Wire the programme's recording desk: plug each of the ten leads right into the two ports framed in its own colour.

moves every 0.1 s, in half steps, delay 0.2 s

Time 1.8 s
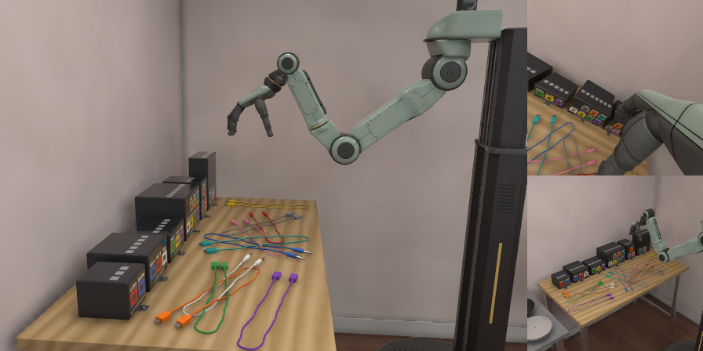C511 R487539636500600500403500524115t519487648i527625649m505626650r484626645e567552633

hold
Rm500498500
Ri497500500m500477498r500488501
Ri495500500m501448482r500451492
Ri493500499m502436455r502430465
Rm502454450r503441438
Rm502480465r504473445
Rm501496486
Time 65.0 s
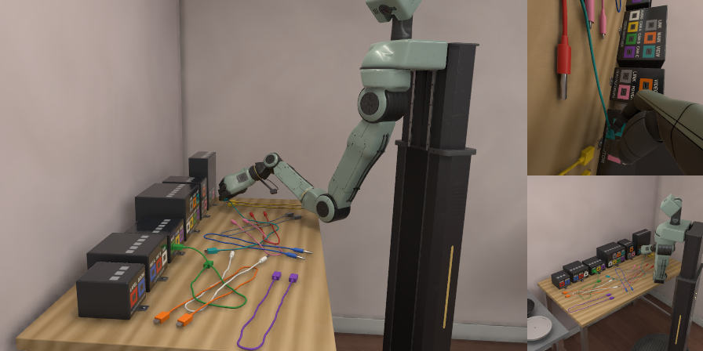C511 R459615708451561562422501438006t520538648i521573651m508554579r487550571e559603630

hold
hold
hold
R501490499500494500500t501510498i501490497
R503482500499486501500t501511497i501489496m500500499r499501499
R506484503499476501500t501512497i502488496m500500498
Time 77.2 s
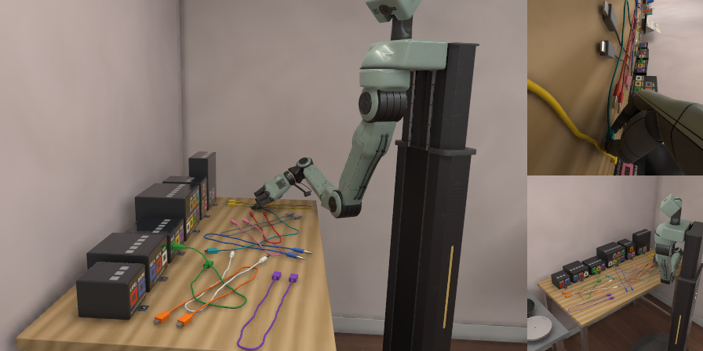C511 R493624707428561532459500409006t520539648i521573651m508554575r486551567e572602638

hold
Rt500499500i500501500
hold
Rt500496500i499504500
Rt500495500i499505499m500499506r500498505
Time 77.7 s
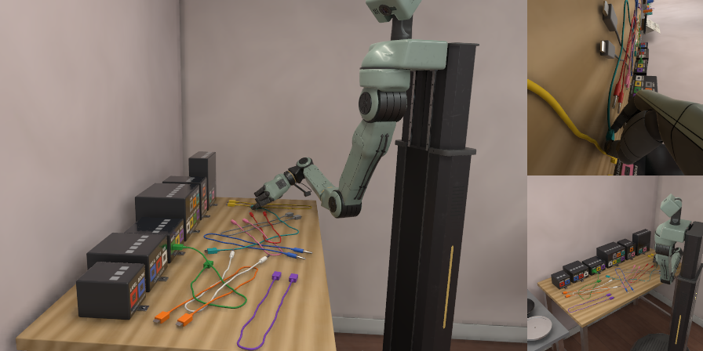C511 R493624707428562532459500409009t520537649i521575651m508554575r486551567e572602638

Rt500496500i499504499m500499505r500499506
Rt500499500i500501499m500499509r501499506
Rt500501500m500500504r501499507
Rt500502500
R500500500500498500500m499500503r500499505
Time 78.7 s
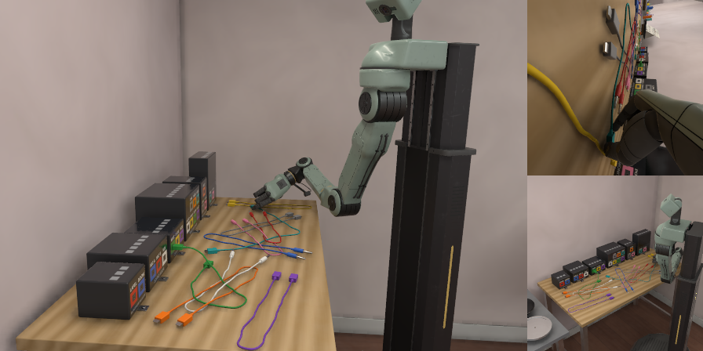C511 R493625707426561528464500407013t520534649i521579650m508553587r487549580e572601641

hold
R500502497501500499500
hold
Ri500499500
Rt500503500i500496500
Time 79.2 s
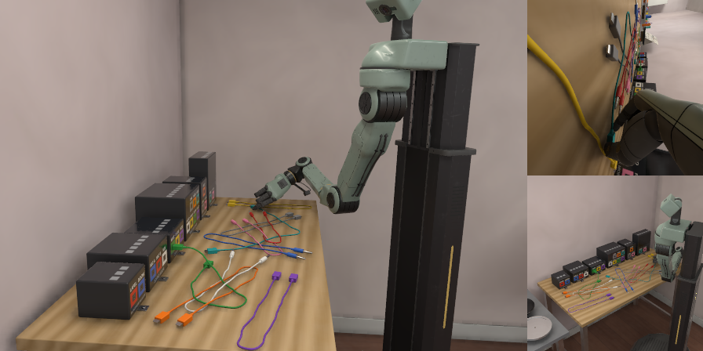C511 R494625707425562525468500405013t519534649i520579650m508552589r487549580e571600643

Rt500505500i500495500
R500502500i501494500
R500502500t500504500i501492499
R500500500t500501500i501495499
Rt501507498i502491497m500500499r500500499
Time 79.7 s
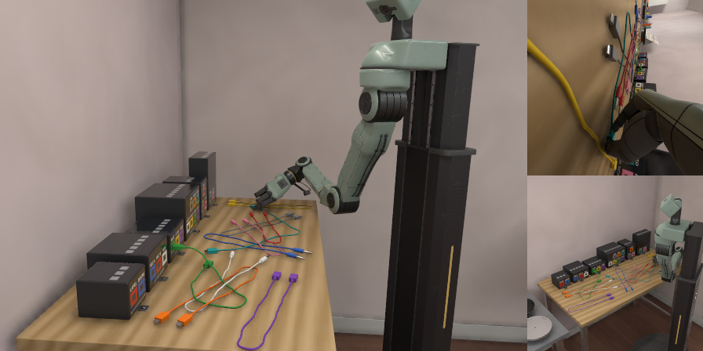C511 R494624706425562525468500405008t519538649i520577651m508552589r487549580e571600643

R500496500t501512496i502488496m500500496r500500496
R500492500t501509498i501492498
R500486500t501507498i501495499m500500496r500500496
R499482499m500500496r500500497
R499478499t501506498i501494498m500500496r500500497
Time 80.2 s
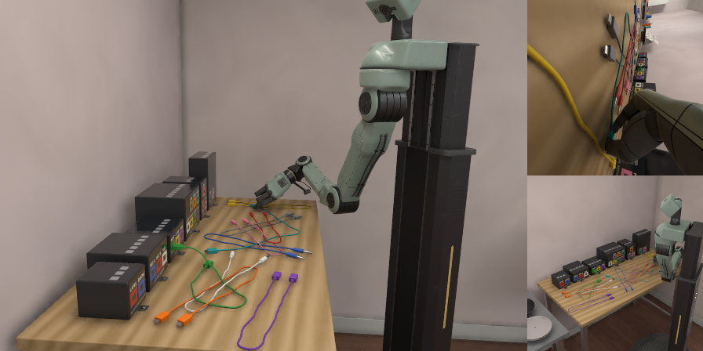C511 R494623707426562525468500405006t519538649i521574650m508553586r487549576e571600643

R500474500m500500496r500500497
R500474500
R500476500m500500497r500501497
R500480500
R500486500
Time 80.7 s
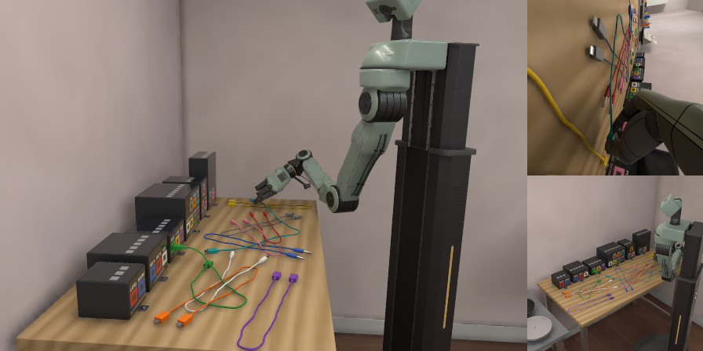C511 R494617706426562525468500405006t519538648i521574650m508553580r487549572e571599644

R500492500m500501499r500501499
hold
hold
R493498496500508500500
R486496492500516500500t502510498i501491498r500501500
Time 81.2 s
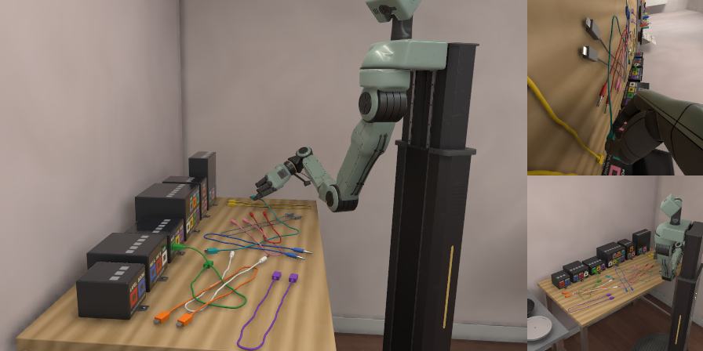C511 R494614706426562525468500405007t519538648i521574650m508554578r487550569e570599645

R479498484500524500500t502511497i501490497m500500499r500501499
R472502480500532500500i501489497
R463504477500540500500t501512497i501488497m500500498
R459506473501544501500t500507498i501492497r500500499
R458506472501546501500t500507498i502491497
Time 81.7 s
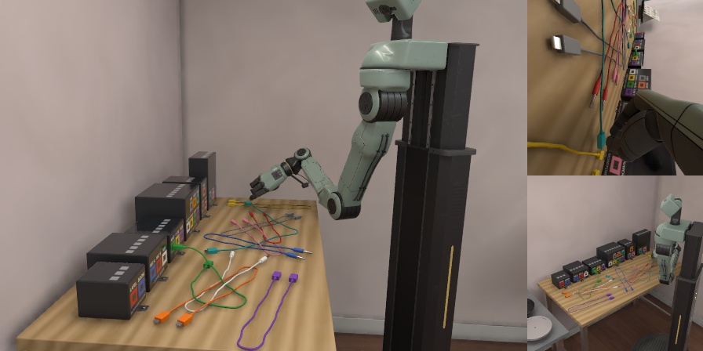C511 R489614704433563541448500415000t521547646i522565648m508554577r487551568e571603636

R458506475501546501500t498493503i499505503m499499514r500497512
R458508475501546501500t499496503i499504503
R458510475501546501500t499498502i499502502
R466506480501536501500t499504500i500496500
Rt500505500i501495500
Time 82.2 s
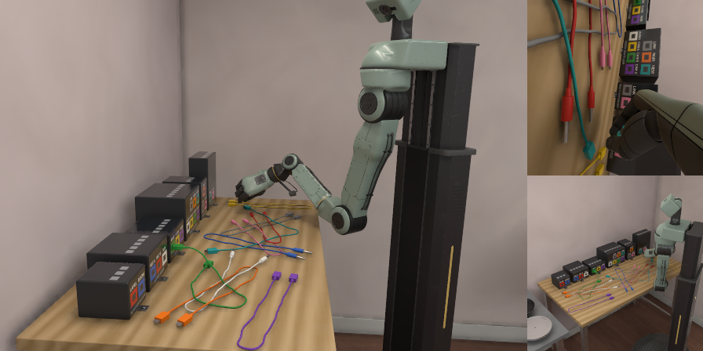C511 R477617697460563567414500449000t520544649i522568650m507553589r487548579e572611615

Rt500504500i501496500
Rt501506498i501493498m500500499r500500499
R500500500500500500500i501493497
Rt501498499i500501499
Rt500488500i498513500
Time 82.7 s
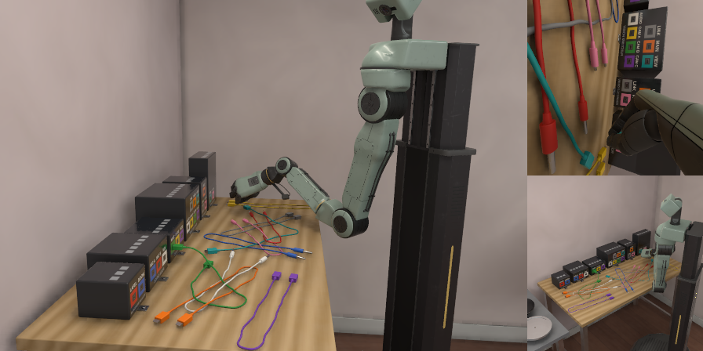C511 R475617696465562570411500455000t519548649i522563650m507553589r487548580e572611613

Rt500484500i498517500m500500501r500500501
hold
hold
hold
hold
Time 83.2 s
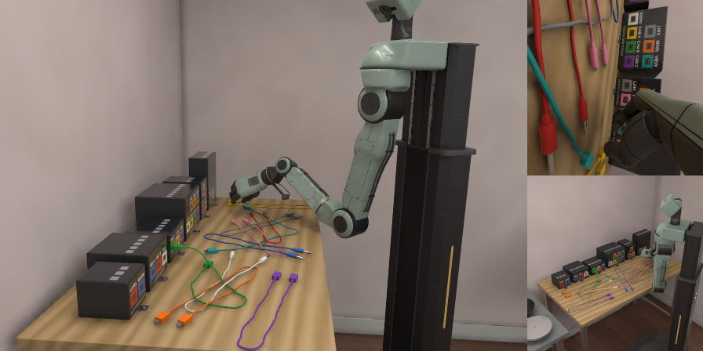C511 R475617696465562570411500455014t519533648i521579650m508553590r487548580e572611613

R504494501500498500500
R516482501500494500500
R528476508500490500500
R544484527500482500500
R547496535499480501500
R535506530499486501500
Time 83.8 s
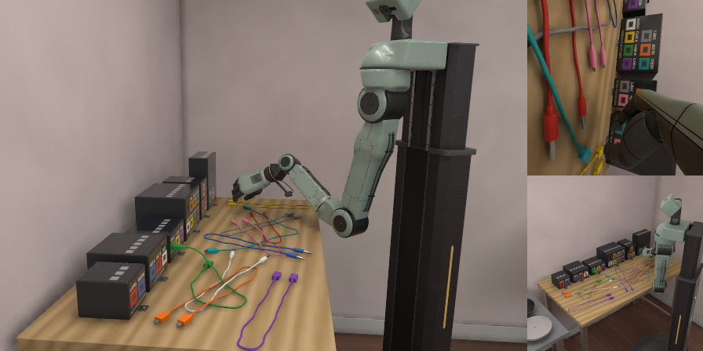C511 R478613697462562569413500451016t520532648i521580650m508553590r487548580e572611614

R517510517500492500500
R506508506
hold
hold
hold
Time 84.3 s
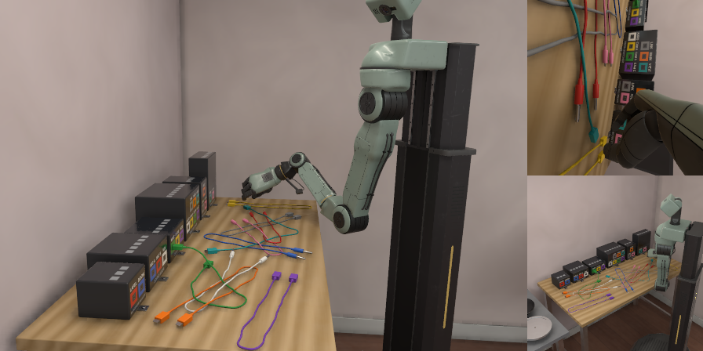C511 R485614703453562564419500441016t520532648i521580650m508553590r487548580e574610619

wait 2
R499500499
hold
R500502500
hold
R500500500
hold
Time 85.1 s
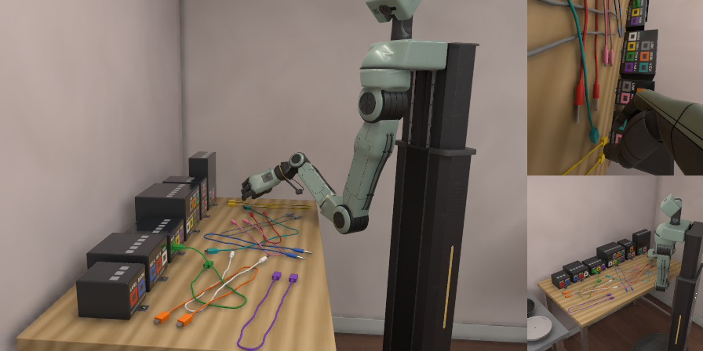C511 R485615703454562564419500441016t520532648i521580650m508553590r487548580e574610619

R499508501
R496518504
R494526506
R494532508500502500500
R497532506
R499526501
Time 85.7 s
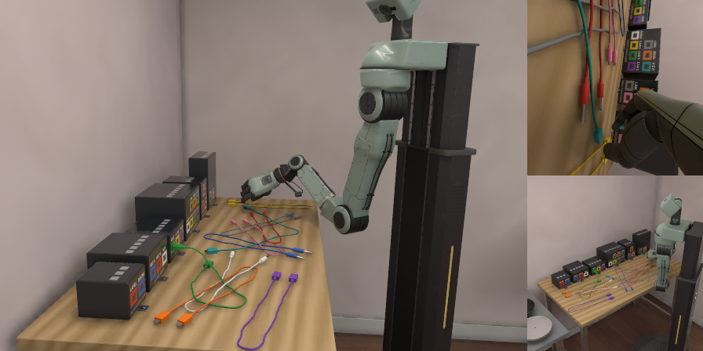C511 R485618704454562564419500441016t520532648i521580650m508553590r487548580e574610618

R500520500
R500514500
hold
hold
Rt500502500i500498500
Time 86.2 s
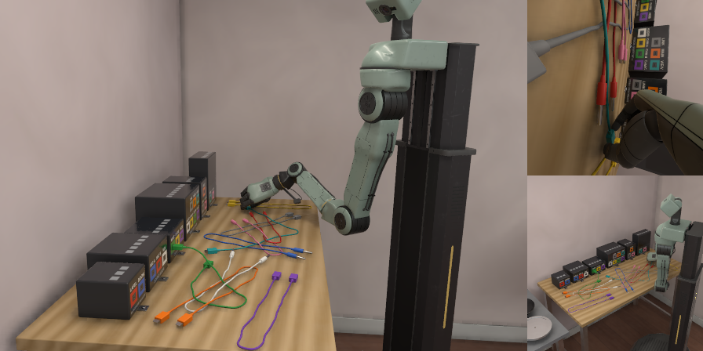C511 R484625704454562564419500442016t520532648i520580650m508553590r487548580e574611617

R500500500t500504500i500496500
hold
Ri501495500
R500498503t500503501i501495500
R500496503i501495500
R500494500t500503500i501495500
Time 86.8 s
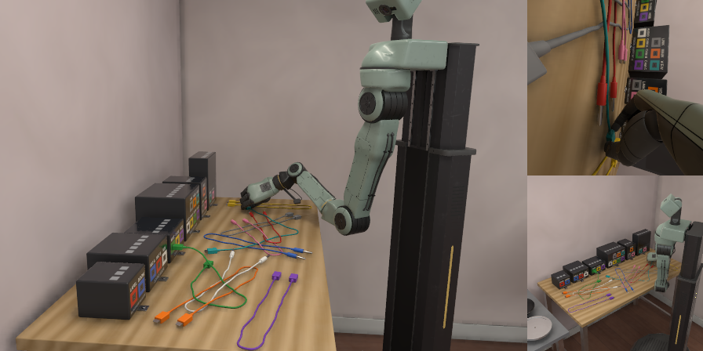C511 R484625704454562564419500442010t520536648i521577650m508553590r487548580e574611617

R500488500t500501500i500499500
R500482500t500506498i500494498m500500498r500500498
R500478500t501512496i501489496m500499496r500500496
R500476500t501514496i502487496
R500474500m500500496r500500496
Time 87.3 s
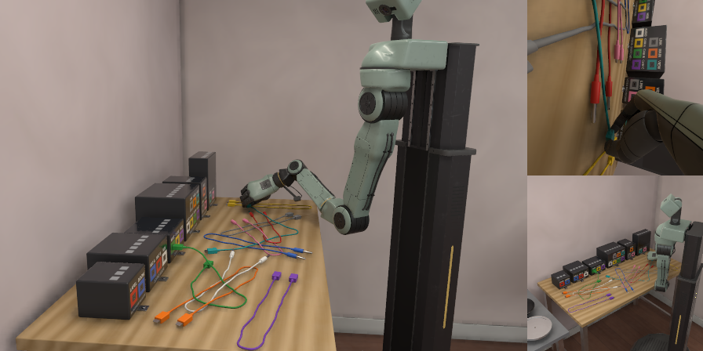C511 R484621705454562564419500442006t520538649i521573650m508553589r487548579e574610618

R500476500t501514496i502487496m500500496r500500497
R500478500r500500497
R500484500m500500496r500501497
R500490500
R500494500m500500496r500501497
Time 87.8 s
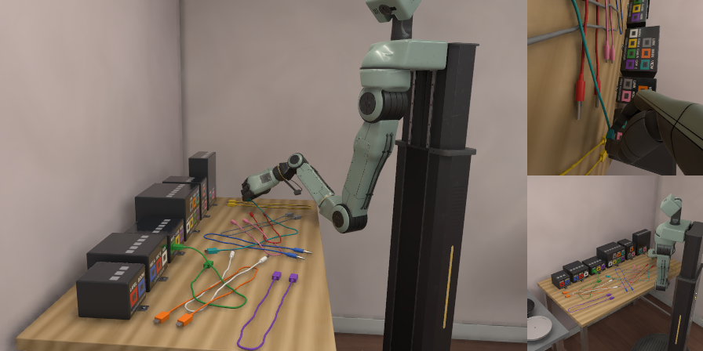C511 R484615705454562564419500442005t519539648i521572650m508552582r487549573e573610620

hold
Rm500500497r500501497
Rm500501497
R499498499t502516495i502484494r500501498
R497484500500498500500t503522493i504478492r500501499
R494472500500492500500t503523492i504478491
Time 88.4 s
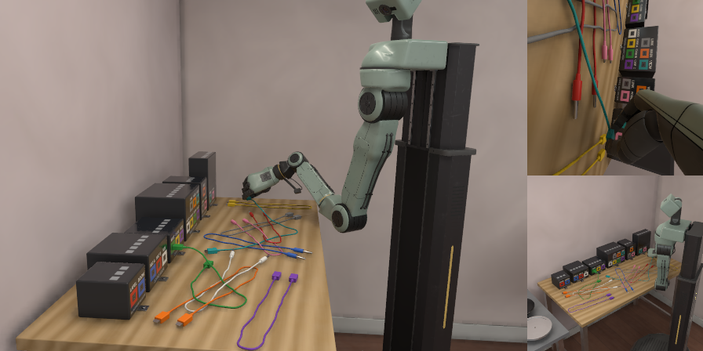C511 R484614705454562564419500442005t519539648i521572650m508553577r487550569e573609620

R489478503500480500500i504478491
R480490506499468501500
R473496510497458500500
R470500510497454500500
R467504510496452501500
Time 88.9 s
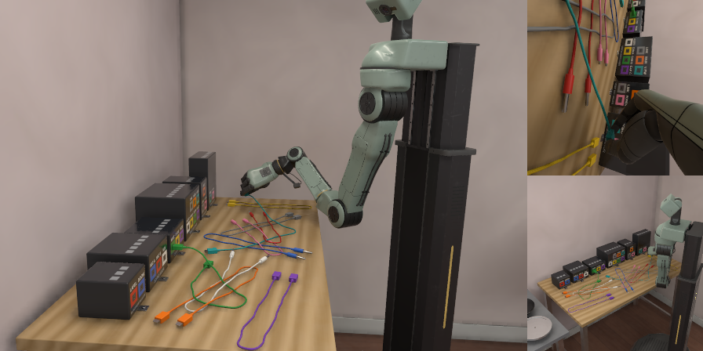C511 R481610705445562557428499431005t519539648i522572650m508554576r487551568e569607627

R467506510496452501500
R467504510497456500500
R469504509497462500500
R467506507497466500500
R465508507499470499500
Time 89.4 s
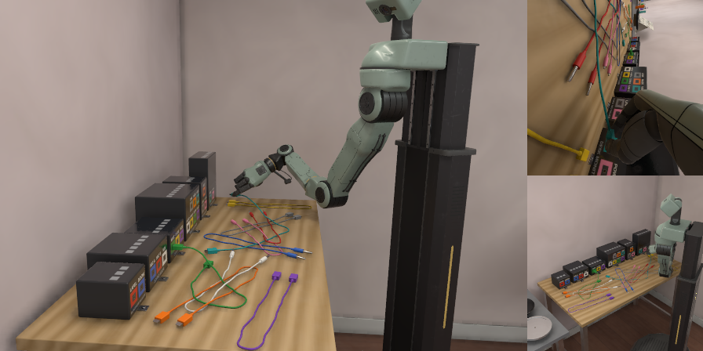C511 R471611706426562526465497406005t519539648i522572650m508554576r487551568e560594648

R465510507499476499500
R460512506499484499500
R459514504500490497500
R466512503
R476510501
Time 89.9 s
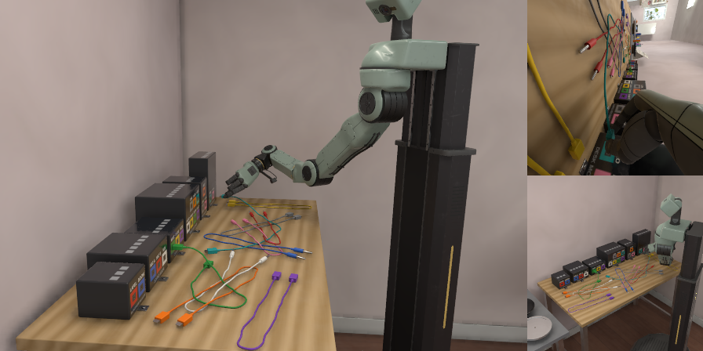C511 R461613707422562504491495401005t519539648i522572650m508554576r487551568e548577662

R489506500
R497502500
hold
hold
R496500501499502501500t504527490i504474489
R493500504499504504500
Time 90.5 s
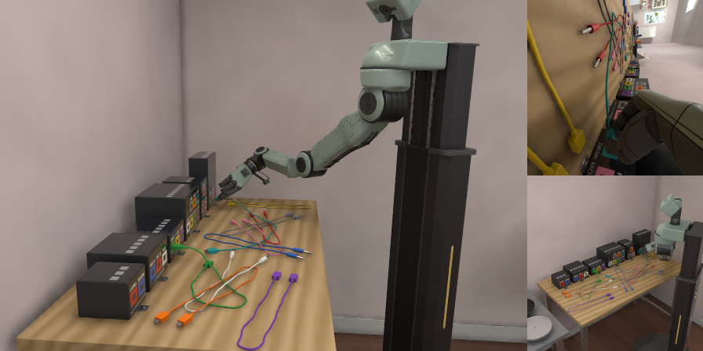C511 R455616707422563503492495400005t519539648i522572650m508554576r487551568e544572664

R490500504t505528490i505473489
R490500501499502501500
R492498500
R494498500
R494498500
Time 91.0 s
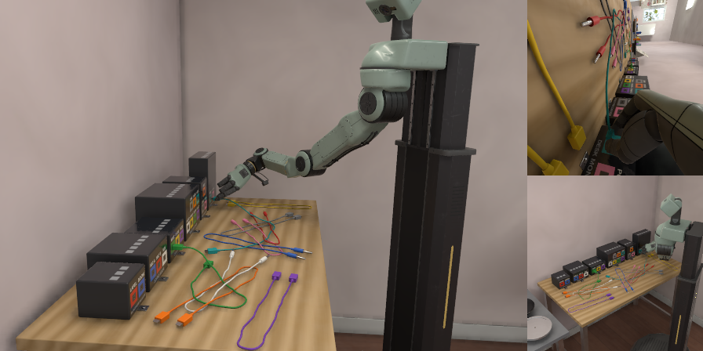C511 R453616708421561504490494401004t520540648i522572650m508554576r487551568e543571665

R494500500
R494502500
hold
hold
R492500500t504531487i504468485
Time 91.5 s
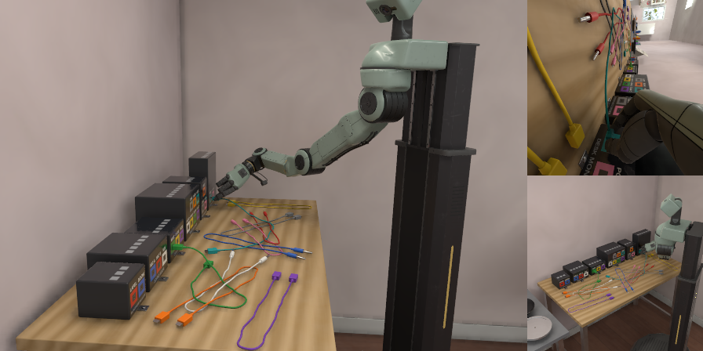C511 R452615708421561504490494401004t520540648i523572650m508554576r487551568e543569665

R489500500500498497500t505536484i505464482
R487500501501498499500i505463482
R487500501504498501500i506463481
R484502501506496500500t505536484
R482504504506496500500
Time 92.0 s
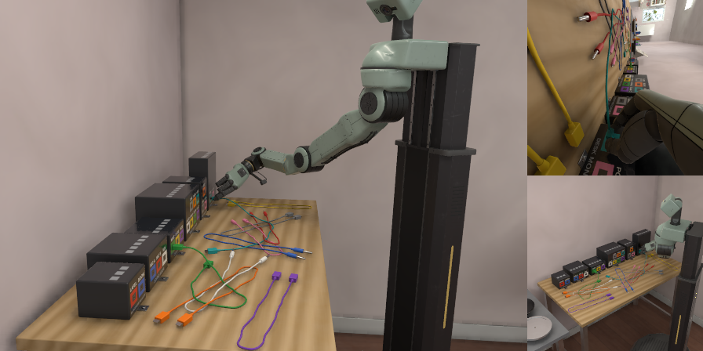C511 R451615708422562503491494401004t520541648i523572650m508554576r487551568e542567666

R482502504504498501500
R480502503504498501500
R476502501504498501500
R476502499
R476504499
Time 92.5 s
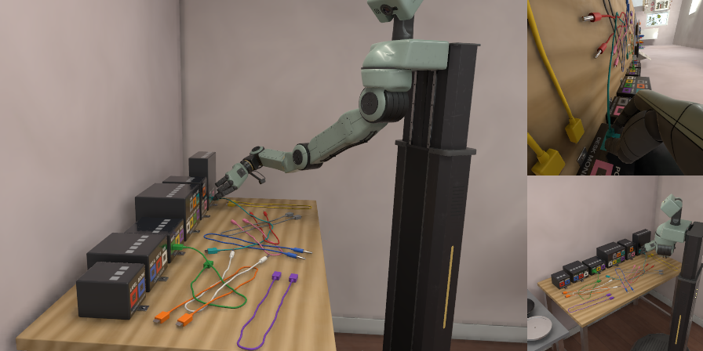C511 R451615709421562503495497400004t521541648i521572650m508554576r487551568e540565667

R480504497
R482502499
R482504501
R480504503
R482502504
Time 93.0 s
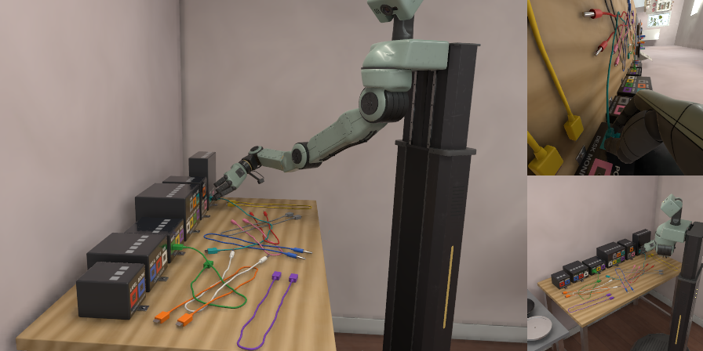C511 R450615709421562503495498400004t522541648i521572650m508554576r487551568e539564667

R480502503
R482502501
R486502500496506501500
R493500499493508501500
R497500497493508501500
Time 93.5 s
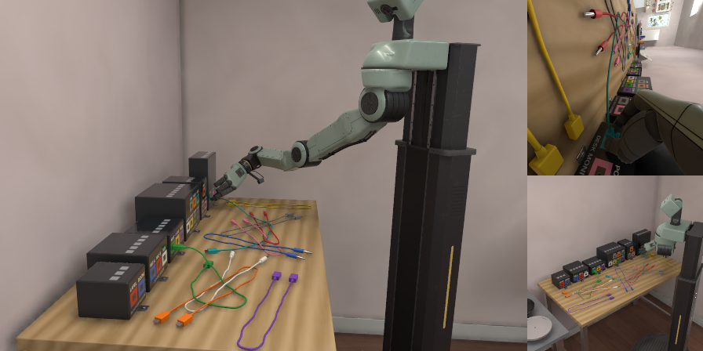C511 R450615709421562503495498400003t522541648i521573650m508554576r487551568e539563668

R499500499493506501500
R499498499
R499498499
hold
hold
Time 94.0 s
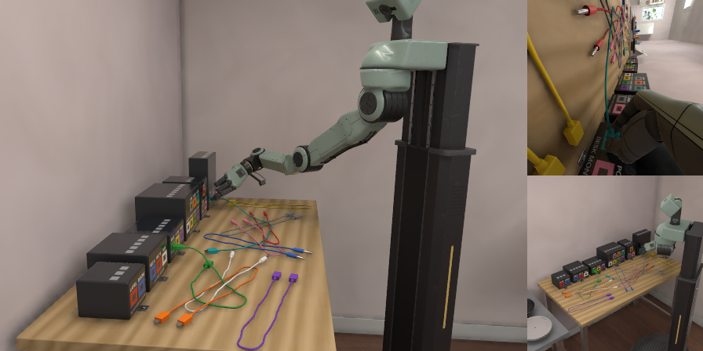C511 R450615709421561504490493401004t520541648i521572650m508554576r487551568e541567666

Rt502520493i503480493
Rt500499500i500499500
Ri500501500
hold
Rt500500499i500500499
Ri500500499
Rt500496500i499504500m500500501r500500501
Rt499492500i499507500m500499506r500498506
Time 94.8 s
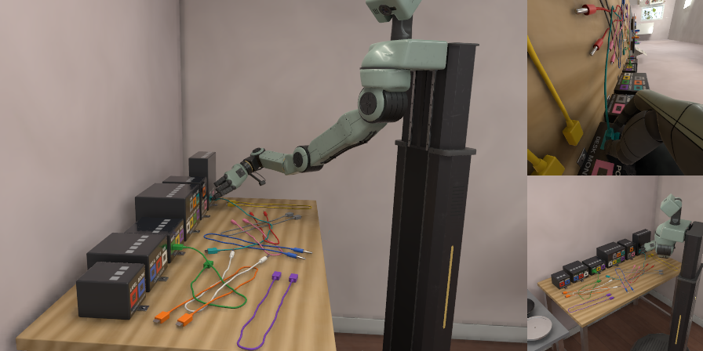C511 R450615709421561504490492401008t520538648i521575650m508554576r487551568e541567666

Rt499493501m500499505r500499506
Rt500497501i500502500m500499509r500499507
R507494499r500499506
R520480497t500501500m500500506r500498505
R527474490500502500500r500499503
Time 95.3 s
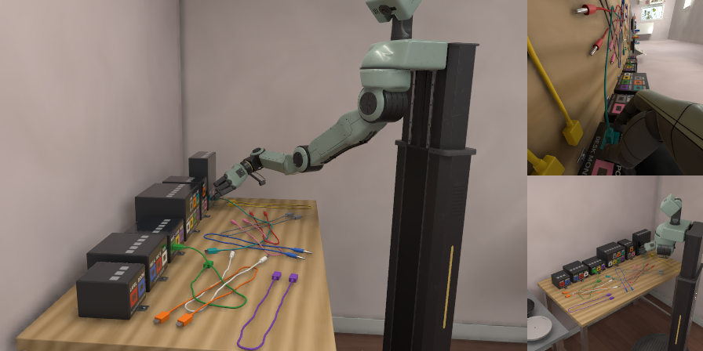C511 R450615708421561504490492401017t520531649i520581650m508552584r487550575e541567666

R528478480500506500500m500500503
R527482473499506501500r500500501
R523486466499508501500
R521490456500510500500m500501500
R521494448500510500500m500501500
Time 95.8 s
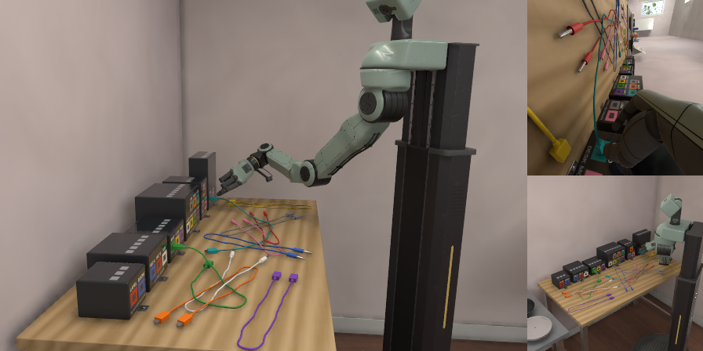C511 R457609704421561507485492401016t520531649i520581650m508552589r487548579e547579659

R521496445500512500500
R521498442500514500500
R520498446500512503500
R515498459500508503500
R508500475500506500500
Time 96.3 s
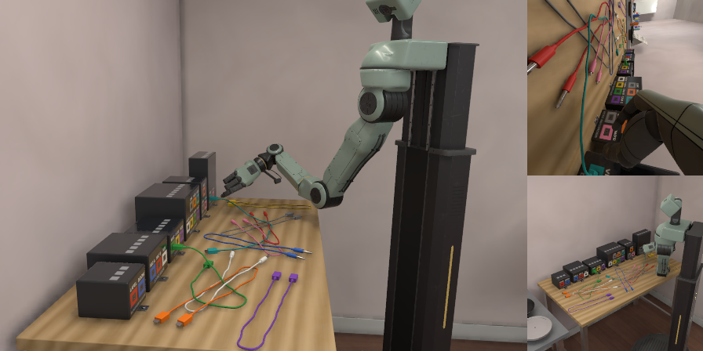C511 R464608688423561518472493404016t520532649i521581650m508553589r487548580e558598640

hold
hold
R500498500
hold
R500500500
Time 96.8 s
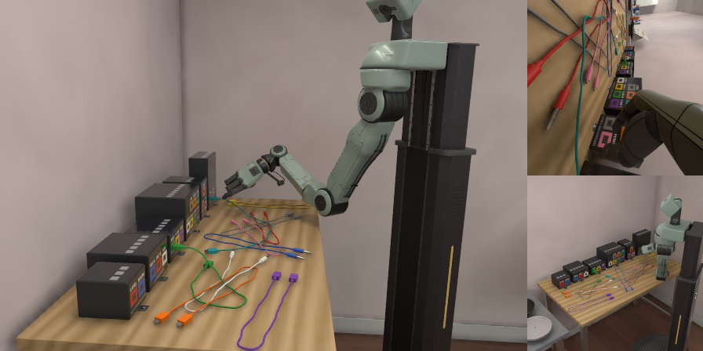C511 R465608685424561520469493405016t520532649i521581650m508553589r487548580e559600637

R500502500
Re501494499
hold
Re503486497
Re504482496
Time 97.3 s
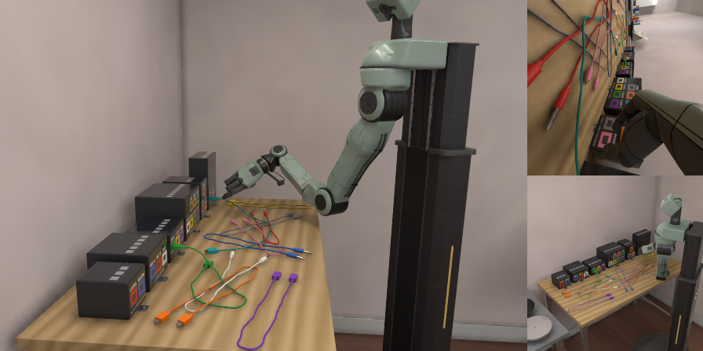C511 R465607685424561520470493405016t520532649i521581650m508553589r487548580e559599637

Re504480496
R500502500e504480496
Re503476494
Re504474493
Re504472493
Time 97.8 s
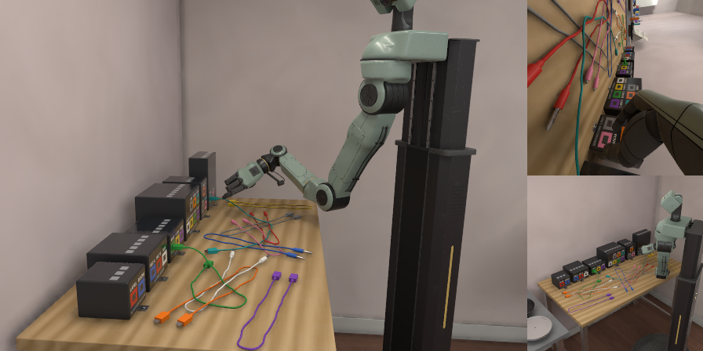C511 R465608685424561520470493405016t520532649i521581650m508553589r487548580e560595636

Re504470493
Re504466493
Re503464494
Re504464496
Re504464496
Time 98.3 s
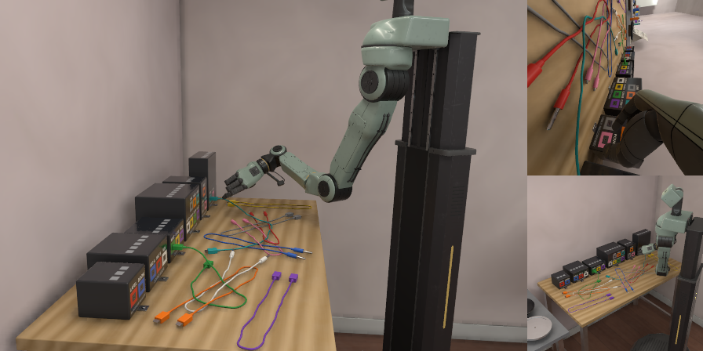C511 R465608685424561520470493405016t520532649i521581650m508553589r487548580e562585634

Re503462497
Re503462497
Re501462499
Re501462499
Re500460500
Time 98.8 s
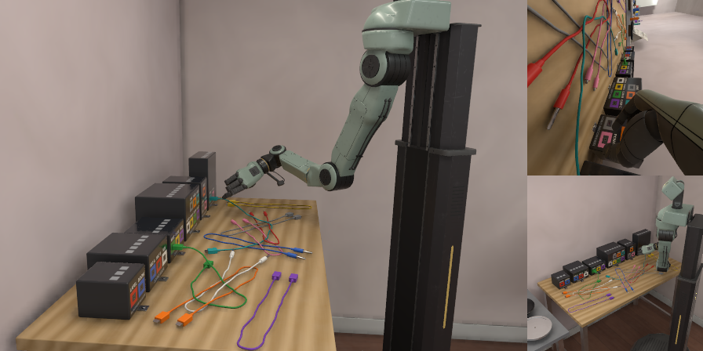C511 R465608685423561520470493405016t520532649i521581650m508553589r487548580e562574633

Re500458500
Re499458501
Re499458501
Re499458504
Re497456506
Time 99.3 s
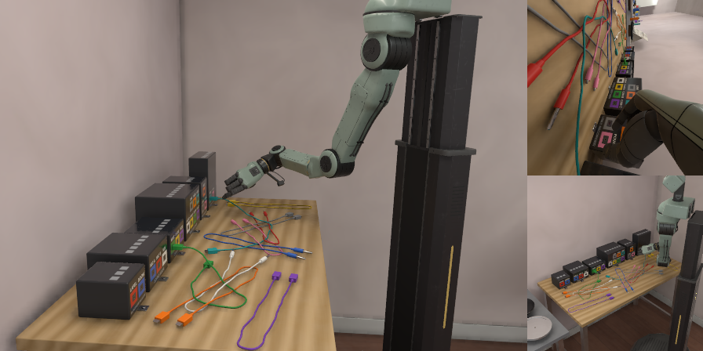C511 R465608685423561520470493405016t520532649i521581650m508553589r487548580e562565633

Re496454507
Re496454507
Re494454508
Re494458508
Re494464508
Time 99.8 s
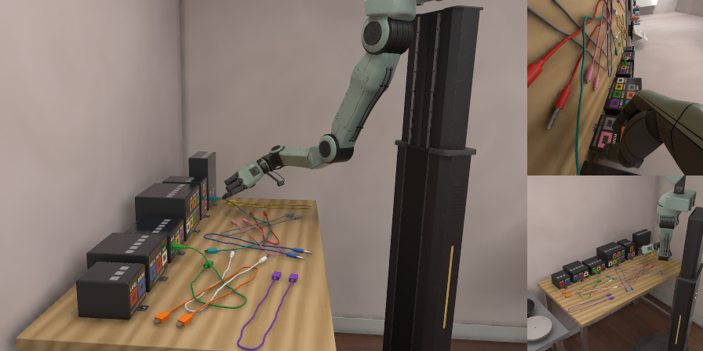C511 R465608685423561520470493405016t520532649i521581650m508553589r487548580e561552634

R501498499e496470507
Re496474507
hold
Re497482506
R500498500
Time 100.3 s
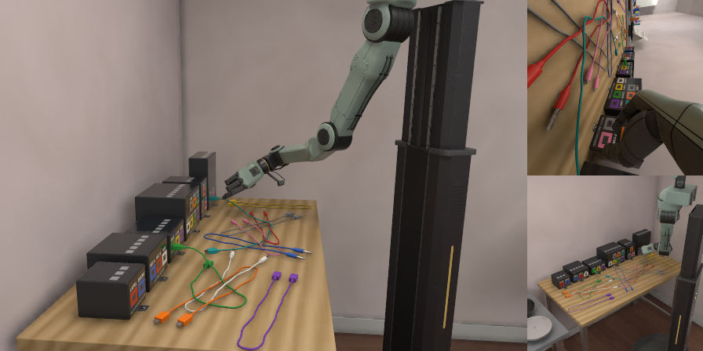C511 R465608685423561520470493405016t520532649i521581650m508553589r487548580e559542637

hold
hold
hold
R500498494499500499500
R497498477496498493500
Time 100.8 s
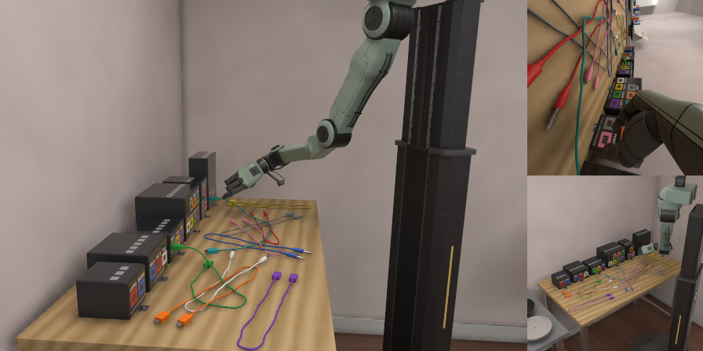C511 R465608685424561520470493405016t520532649i521581650m508553589r487548580e559540637

R496498456494494486500
R491496432491492477500
R487494411487490470500
R487494391486488463500
R490494380486488458500
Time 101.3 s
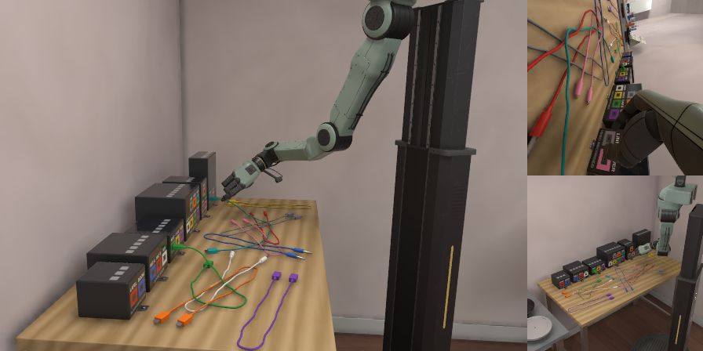C511 R464607673432572513473492404016t520531649i521581650m508553589r487548580e559542632

R495496374490490453500
R503494373494490449500
R514496373498492448500
R521498374503494446500
R527498374510498445500
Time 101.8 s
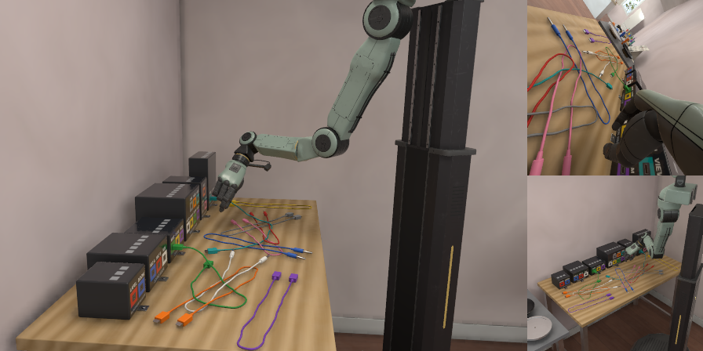C511 R465607639469595502479495402016t520531649i521581650m508553589r487548580e554545620

R532498377515502445500
R541500383523506449500
R545502390531508452500
R546504397537512457500
R546504402541516467500
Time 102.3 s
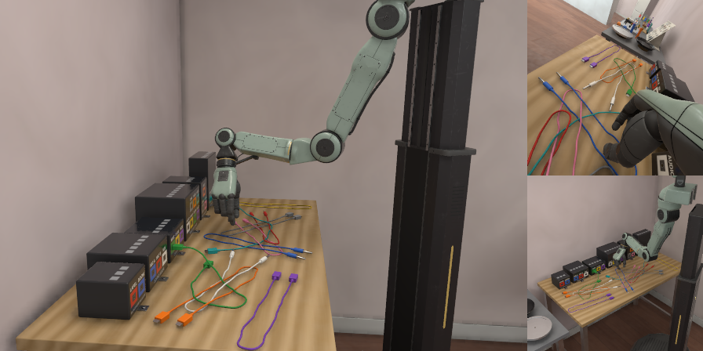C511 R477607606520596518480522404016t520531649i521581650m508553589r487548580e550546605

R548504409545518477500
R548504418549520484500
R547504422551522491500
R544504425550522504500
R542504426548522514500
